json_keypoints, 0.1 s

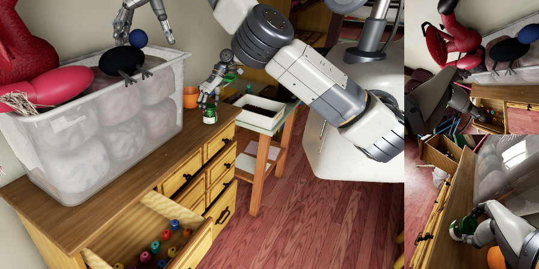R 390 -447 218, 1 -1 -100, 74 67 0, 47, tips 16 16 124, 24 77 125, 6 77 124, -10 43 56, -22 42 50. L 527 -51 603, 0 0 -100, -100 0 0, 96, tips 15 12 123, 21 -106 124, 4 -106 125, -13 -107 122, -28 -104 102. Camera 345 601 771, 6 -83 -56, -100 -7 0
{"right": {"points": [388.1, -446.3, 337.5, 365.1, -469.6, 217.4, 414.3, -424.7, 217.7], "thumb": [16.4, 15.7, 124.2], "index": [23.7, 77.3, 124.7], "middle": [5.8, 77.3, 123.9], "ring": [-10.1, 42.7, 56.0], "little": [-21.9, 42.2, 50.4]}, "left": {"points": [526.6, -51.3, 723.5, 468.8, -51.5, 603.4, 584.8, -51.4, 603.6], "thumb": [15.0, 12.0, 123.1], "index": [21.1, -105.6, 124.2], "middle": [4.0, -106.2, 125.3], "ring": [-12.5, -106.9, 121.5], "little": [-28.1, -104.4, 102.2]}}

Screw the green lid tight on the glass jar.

{"right": {"points": [388.8, -445.5, 323.0, 365.8, -458.6, 203.2, 411.2, -434.7, 202.9], "thumb": [19.7, 61.7, 106.9], "index": [21.7, 54.7, 119.9], "middle": [6.1, 54.7, 116.9], "ring": [-10.6, 42.1, 56.6], "little": [-21.5, 42.2, 50.4]}, "left": {"points": [528.7, -53.0, 722.4, 470.7, -53.1, 602.5, 586.7, -53.0, 602.4]}}
